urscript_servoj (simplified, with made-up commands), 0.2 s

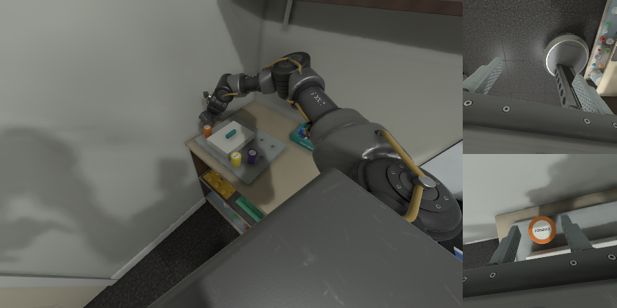R joints 93 35 -116 75 -38 -9 -60, 736 -306 108, 55 10 -83, 19 -98 1, 64. L joints 164 -14 128 139 27 38 148, 305 391 368, 0 0 -100, 0 -100 0, 110. Torso joints 791. Base. Head -34 50. Camera 114 -44 633, 53 -36 -77, -56 -83 0
right: servoj([1.6293, 0.6050, -2.0247, 1.3060, -0.6697, -0.1534, -1.0464])
right: rq_move(107)
left: servoj([2.8572, -0.2408, 2.2330, 2.4214, 0.4795, 0.6704, 2.5781])
left: rq_move(0)
set_torso([0.791])
set_base([0.000, 0.000, 0.0000])
set_head([-0.5982, 0.8717])

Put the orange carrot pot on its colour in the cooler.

right: servoj([1.6154, 0.6066, -2.0250, 1.3013, -0.6531, -0.1572, -1.0525])
set_base([0.000, 0.000, 0.0002])
